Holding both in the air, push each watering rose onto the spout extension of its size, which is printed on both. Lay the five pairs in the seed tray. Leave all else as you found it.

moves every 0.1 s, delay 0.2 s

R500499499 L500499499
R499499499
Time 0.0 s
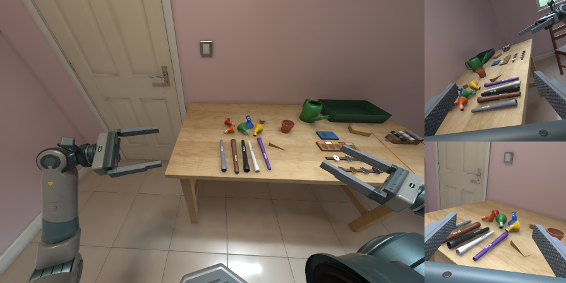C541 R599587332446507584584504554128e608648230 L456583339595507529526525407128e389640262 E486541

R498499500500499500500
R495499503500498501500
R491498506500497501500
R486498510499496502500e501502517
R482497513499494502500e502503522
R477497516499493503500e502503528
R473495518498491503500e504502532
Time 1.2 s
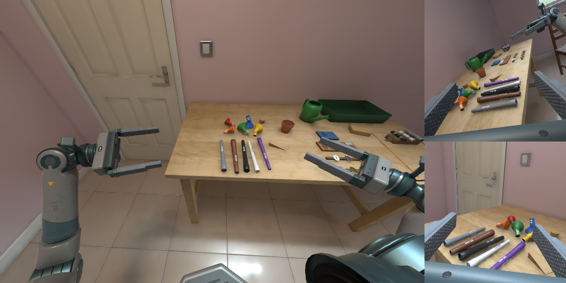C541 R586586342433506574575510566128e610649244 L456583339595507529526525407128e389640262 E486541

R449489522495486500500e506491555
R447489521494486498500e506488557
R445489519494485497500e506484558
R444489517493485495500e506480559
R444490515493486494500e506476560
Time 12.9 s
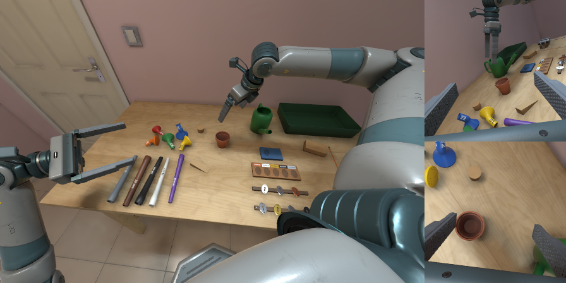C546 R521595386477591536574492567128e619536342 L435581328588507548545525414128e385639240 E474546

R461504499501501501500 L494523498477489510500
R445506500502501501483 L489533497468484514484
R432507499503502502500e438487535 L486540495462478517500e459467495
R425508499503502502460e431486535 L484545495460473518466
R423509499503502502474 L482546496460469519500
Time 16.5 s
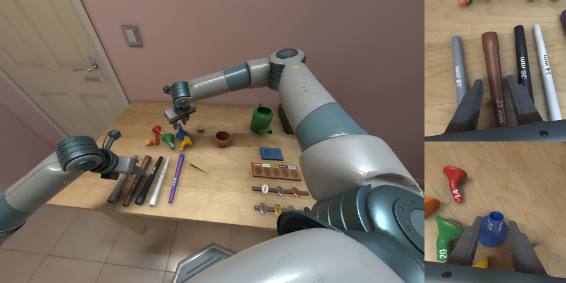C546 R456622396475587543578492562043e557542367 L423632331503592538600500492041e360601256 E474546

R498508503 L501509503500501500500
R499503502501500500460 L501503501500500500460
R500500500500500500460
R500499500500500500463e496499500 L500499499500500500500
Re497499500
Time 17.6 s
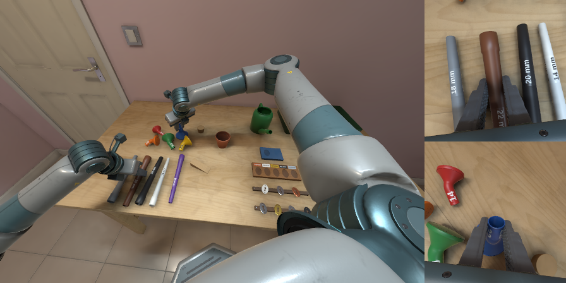C546 R455627399475587543578492562025e554546367 L423637333503592538600500492025e361604255 E474546

L499449500e489459518
L495436501e484442519
L492429503e481431517
L492437502e485440512
L493450502e489453507
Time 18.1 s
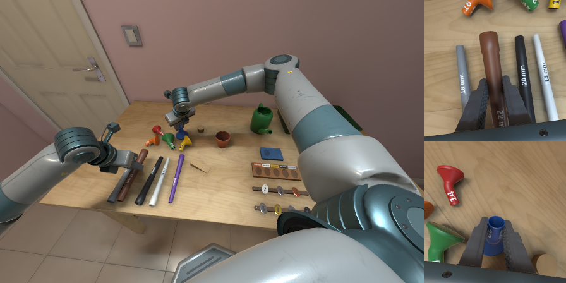C546 R455627399474587543578492562025e554546367 L423623334503592539600500492025e359594260 E474546

L496469501e493470503
hold
hold
hold
hold
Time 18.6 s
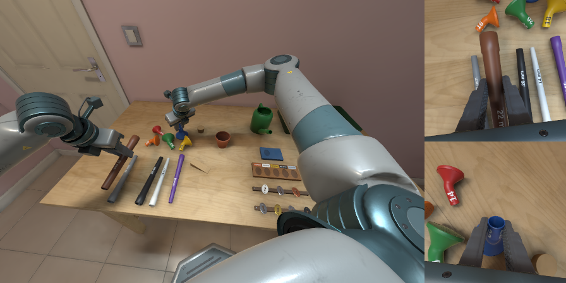C546 R455627399474587543578492562025e554546367 L420605335503592538600500492025e355576264 E474546

R501492498
R501483496499500501500
R503468489495498504500
R506457479491496506500e526480496
R512452462485494510500e541480494
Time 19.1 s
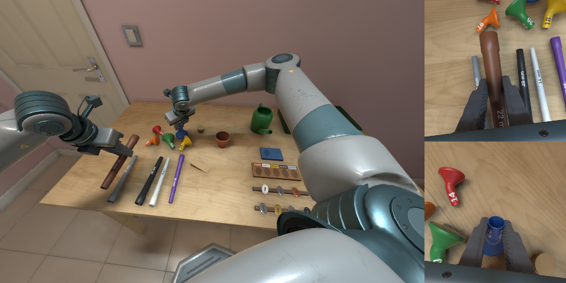C546 R455625398474587542578493562025e555545367 L420605335503592538600500492025e355575264 E474546

R516453446480493512500
R521458433477491514500
R524465425475490514500 L502498500501500500500
R526471421475490514500 L508495503502498497500
R527475418474490514500e556516486 L518490508505496494500
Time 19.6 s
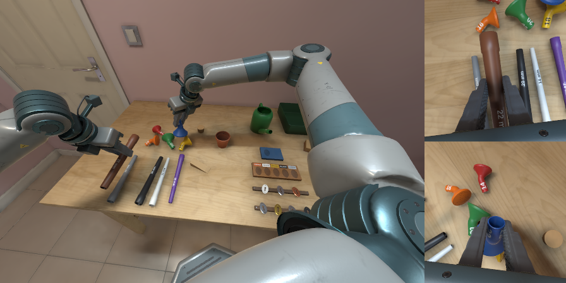C546 R460607381459589520572518567025e570538365 L420605335503592538600500492025e355575264 E474546

R528478417474490514500e553519484 L534482516509493488500
R529480416473490514500e552521482 L549474523513491483500
R530482415473490514500e550524480 L561468529515490478500
R530483416473489513500 L567464532516489475500
R529484420472489513500 L569462533516489472500
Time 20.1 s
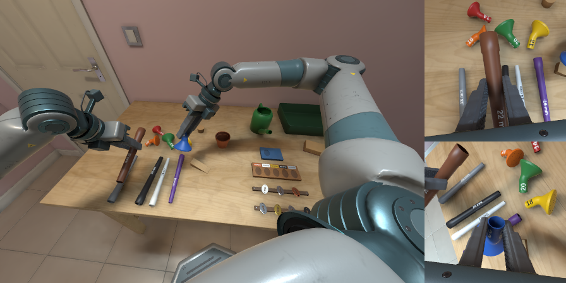C546 R471599349442580485556553563025e593544359 L431600341512587548599487499025e357577268 E474546

R527485428472488513500 L570461532516490471500
R520486446476490511500 L568461531515491471500
R512487466482492508500 L564462529514492472500
R505490485489495505500 L553468523511494476500
R500493496 L539476517508496481500
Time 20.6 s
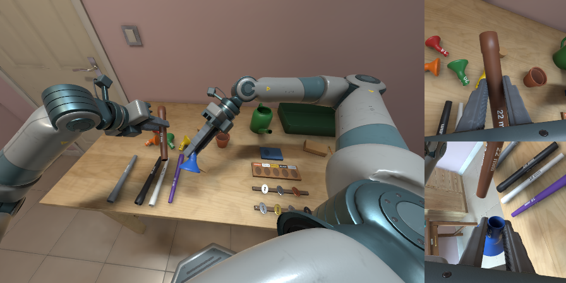C546 R481593322435559452537580547025e609554351 L458585354532567567587452506025e370585280 E474546

R498496500 L523485510505497488500e516513507
hold
hold
hold
hold
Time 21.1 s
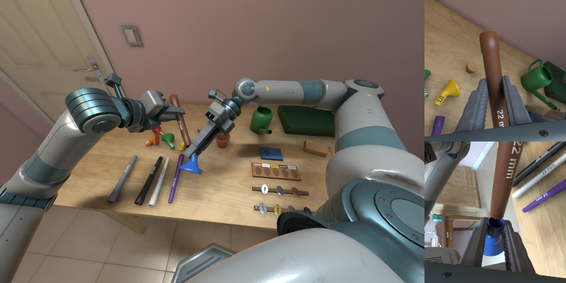C546 R481591320435553446533584542025e610558350 L470578360541553574575434506025e380593286 E474546

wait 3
L499498498
R499499498
hold
L499499498
hold
R499499499
hold
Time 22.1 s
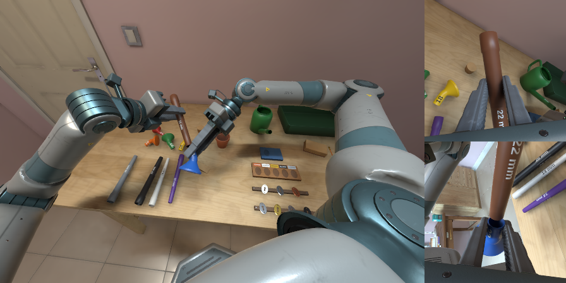C546 R481591320435553446533584542025e610558351 L471578360541553574575434506025e380593286 E474546

hold
R498498500499500500500
R497497501
R496496504
R496495506
R496495507
R496496507
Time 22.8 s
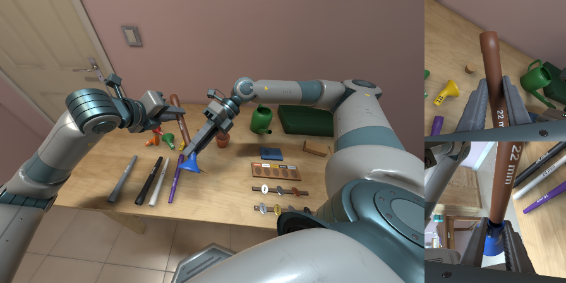C546 R480590321435552445533585541025e609558351 L471578360541553574575434506025e380593286 E474546

R497497505
hold
hold
hold
R499498501 L500499497
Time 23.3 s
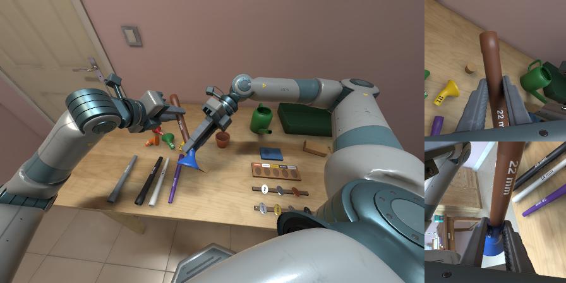C546 R479589324435552445533585541025e608558352 L471578360541553574575434506025e380593286 E474546

R498497504 L501500496
R497496506 L501500494
R496496508 L502501493
R495495510500501500500 L503502491500501500500
R495495510 L503502491
R494494512 L504502490
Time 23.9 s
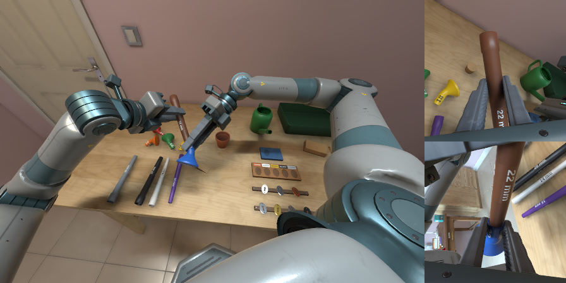C546 R479589326435552445533585541025e607558352 L471578359541553575575434506025e380593286 E474546

R494493514 L505503489
R494493514 L506503488
R495494511 L506503489
R498496505 L505502491
R499497501 L504501494
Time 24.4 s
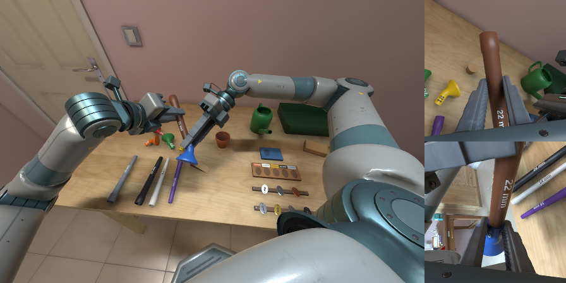C546 R478588327437553444533585542025e605558353 L470578359540552576575434506025e380593285 E474546

R501498497 L503500496
R502500494 L502499498
R502500494 L501499499
hold
hold
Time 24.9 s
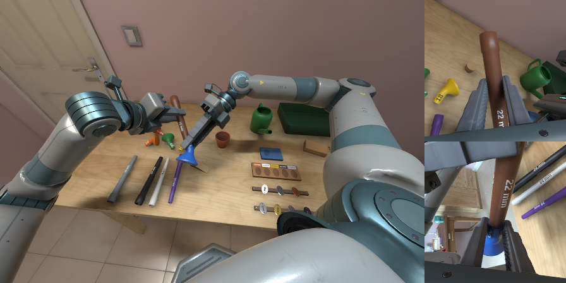C546 R478588326435552445534585541025e606558353 L471578358541553574575434505025e380593285 E474546

hold
L498498499
L498499499500500500515
R500500498
R500499500 L499499499
L500499498
L500498497
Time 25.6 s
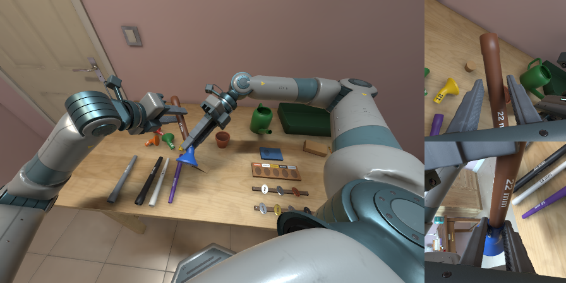C546 R479589326435552445534585541025e607558352 L471578358541553574575434506040e380593285 E474546

R499499499 L497495493
R500499500 L493491488
R508499503 L484486481501501503500
R519500508e514498491 L475484476501504507500
R537501516 L461490477500509515500
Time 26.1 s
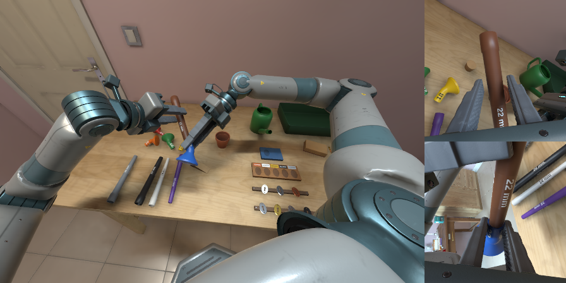C546 R478588327435552445534585541025e606558352 L470577357542553574575434505040e379593285 E474546

R554502524 L450501483500515523500
R566502530 L441516494499521529500
R573503533 L437529504499525533500
R576503534501499499500 L436539514498528534500
R578503535502498497500 L437545520498530533497
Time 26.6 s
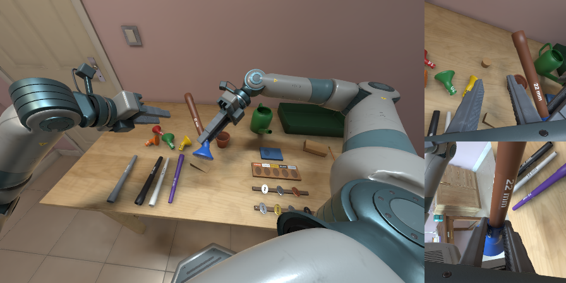C546 R493589334434552446534585541025e618558344 L456575350539562569587452494040e366583277 E474546

R579504534503496495500 L439548525498531532500
R579504535505495494500 L442551527497532531500
R580504535507493491500e514492486 L446554529497534530500
R581505535509492489500 L450556529496535529500
R582505535511490487500 L459557528496534526500
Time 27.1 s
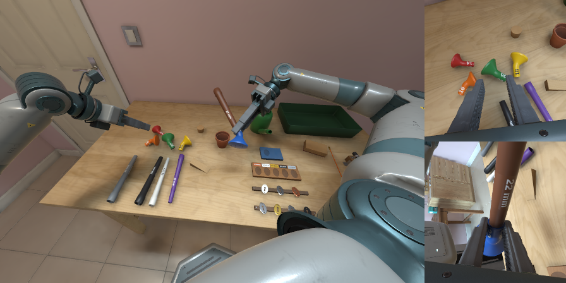C546 R524591348437556445535583544025e632557331 L431593359531579552590492458037e358578269 E474546

R583505535512489485500 L468557526495531523500
R583505536512488484500 L480548520496524517500
R581505535512487483500 L489536514497516512500
R569503529510489485500 L496521507499509507500
R555502523508491488500
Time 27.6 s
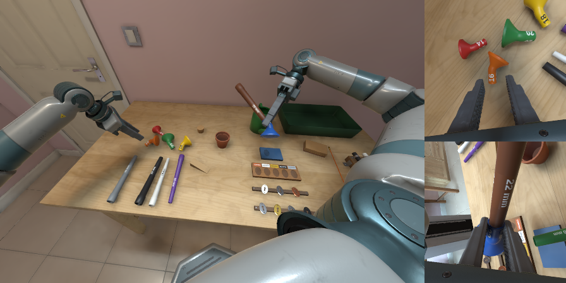C546 R556593363454572448541569559025e635555328 L416616370522591535562514423037e362577274 E474546

R543501518506493490500e494495506 L499503500e503502503
R537501516506493491500e495492506 Le501501501
R536501516506494492500e495486504
R536502516506494492500e496482503
R538501516505494492500e496478502
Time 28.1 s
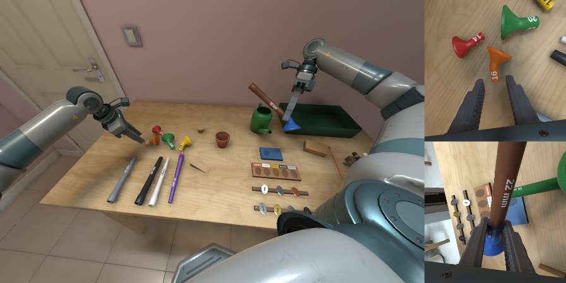C546 R578595373472583452543556571025e634553329 L415621372519593532555517418037e364578276 E474546

R539501516505494492500e496478502
R541501518506493491500e495480503
R552501523507491489500e493480505
R566502529509489486500e493485506
R577503534510488484500e492487507
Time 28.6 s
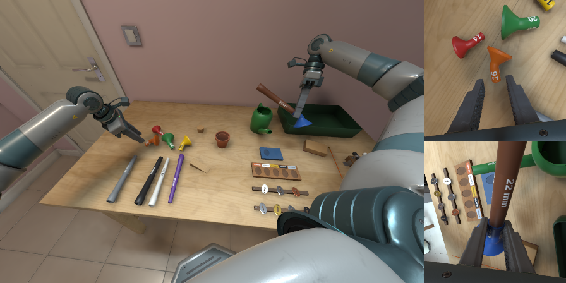C546 R593596380485588456542546578025e633545329 L415621372519593532555517418037e364577276 E474546

R582503537510487482500
R583503538510486482500
R584503538510485481500
R584504538510485481500
R584505538509485481500
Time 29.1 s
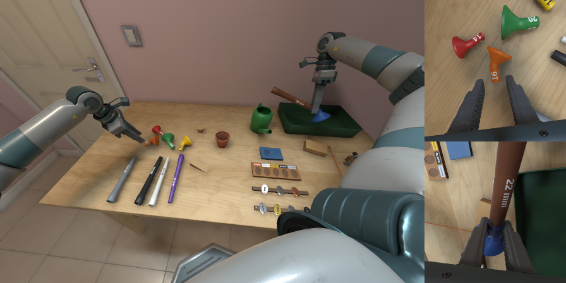C546 R622598393508594466536529589025e630540332 L415621372519593532555517418037e364577276 E474546

R583506538509486481500e488499512
R582509538508486480500e486502513
R576514536508486480500e488507512
R566519531508487481500e493515510
R548522523506489485500
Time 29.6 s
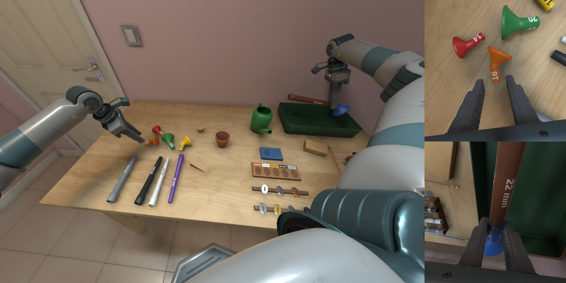C546 R655601408535591481524511597025e627540336 L415621372519593532555517418037e364577276 E474546

R530521514505491489500
R515514507
hold
R501502500
hold
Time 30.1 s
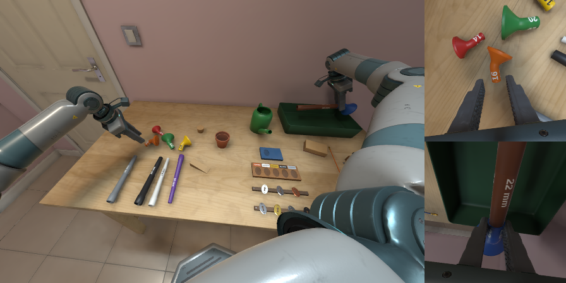C546 R673609417554584493511501599025e626545337 L415621372519593532555517418037e364577276 E474546

hold
hold
hold
R498505499 L501504501
R498513500500501499500 L503511503
R500525500 L505522507500499499500
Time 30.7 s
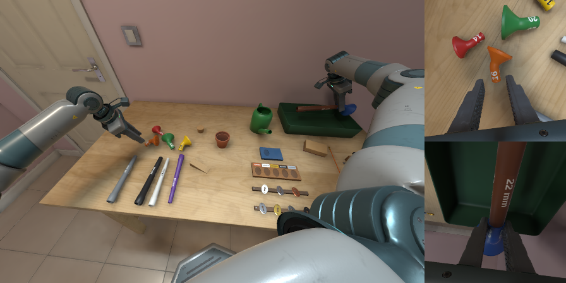C546 R674610418555583494510500599025e626546337 L415621372519593532555517418037e364577276 E474546

R503535500 L507530511
R507539498 L507533512
R509537498 L507530510
R508528497 L505524507
R505518498 L504516504
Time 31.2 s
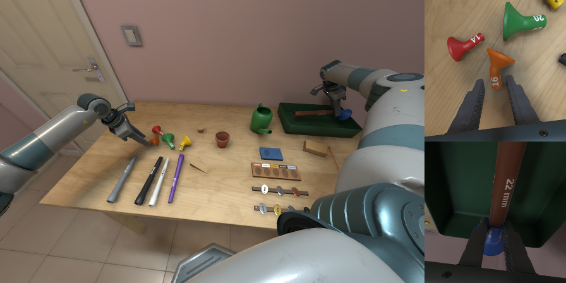C546 R675620418556583493511501599025e624549339 L417629375520593532555516418037e367582278 E474546

R503509498 L501508502
R501503498501500500510 L500503500501500500463
R500500498501500500508
L500500499
hold
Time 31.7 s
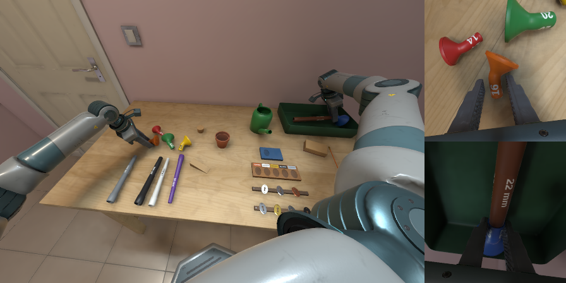C546 R677628418556583494511500599033e623553340 L418636377519593532556517419031e369585279 E474546

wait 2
R499497498 L500498499
R496492499 L500492499
R491484499 L500483498500501500500
R483470498499498500500 L498466495500504500500
R474458496498495501500 L495452490501508499500
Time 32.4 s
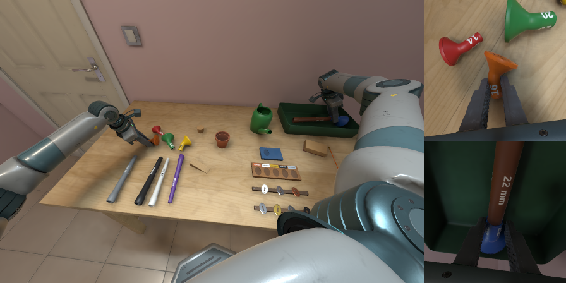C546 R677628418556583494511500599033e623553340 L418636377519593532555517419019e369585279 E474546

R463449490497491503500 L489444476502516498500
R454446483496487505500 L482443462503523496500
R444449476496483507500 L475448448504529495500
R436455470495480507500 L472456442504531494500
R430463465495479508500 L474466447504527495500
